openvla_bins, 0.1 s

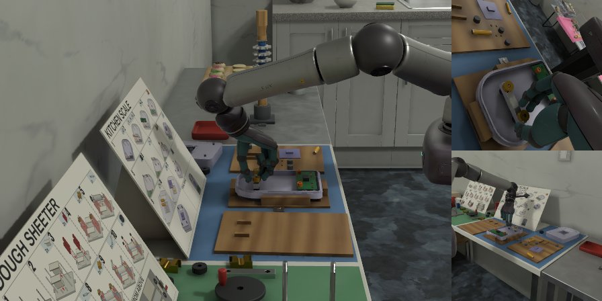R 69 57 1615, 1 95 31, 86 -17 48, 23, tips 15 28 124, 24 66 125, 7 65 125, -10 40 66, -21 39 59. Base. Camera 641, -2 -94 -33

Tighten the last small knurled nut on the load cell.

128 128 128 126 88 114 60 128 128 128 128 128 128 128 128 128 128 128 128 128 128 128 128 128 128
